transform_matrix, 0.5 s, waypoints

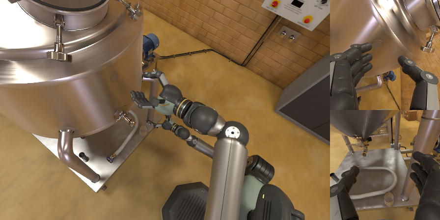R 689 -269 479, 97 -4 -23, -4 -100 2, 103, tips 0 -61 145, 23 59 146, 0 59 146, -23 59 146. L 641 -52 1068, 96 -7 -26, 13 -72 68, 50, tips 0 35 145, 23 -33 147, 0 -33 147, -23 -33 147. Camera 427 227 1527, 20 -47 -86, -80 -58 14
right matrix: 0.229 -0.042 0.973 0.689 0.008 -0.999 -0.045 -0.269 0.973 0.018 -0.228 0.479; gripper: 0.103; thumb: 0.000 -0.061 0.145; index: 0.023 0.059 0.146; middle: 0.000 0.059 0.146; ring: -0.023 0.059 0.146
left matrix: 0.231 0.131 0.964 0.641 0.691 -0.720 -0.067 -0.052 0.685 0.682 -0.257 1.068; gripper: 0.050; thumb: 0.000 0.035 0.145; index: 0.023 -0.033 0.147; middle: 0.000 -0.033 0.147; ring: -0.023 -0.033 0.147

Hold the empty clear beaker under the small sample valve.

right matrix: 0.228 -0.041 0.973 0.689 0.008 -0.999 -0.044 -0.269 0.974 0.018 -0.228 0.354; thumb: 0.000 -0.061 0.144; index: 0.023 0.060 0.146; middle: 0.000 0.060 0.146; ring: -0.023 0.060 0.146
left matrix: 0.231 0.132 0.964 0.642 0.691 -0.719 -0.067 -0.052 0.685 0.682 -0.258 0.943; thumb: 0.000 0.034 0.145; index: 0.023 -0.033 0.146; middle: 0.000 -0.033 0.146; ring: -0.023 -0.033 0.146
